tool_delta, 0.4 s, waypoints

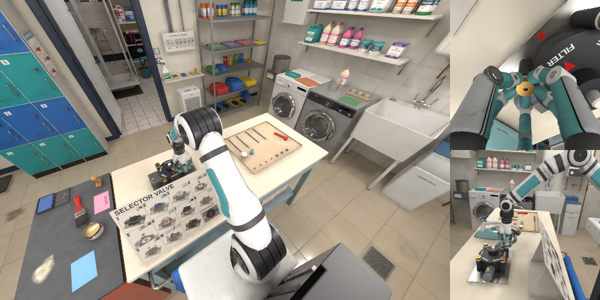R -249 757 604, 0 100 -1, -45 0 89, 21, tips 0 -17 145, 18 -6 145, 12 15 145, -11 16 145, -18 -6 146. Base. Head -33 44. Camera 856, 0 70 71, 100 0 0

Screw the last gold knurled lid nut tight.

R500501499499501598485t500511494i482507489m489488492r511484489l519504489 B500500500
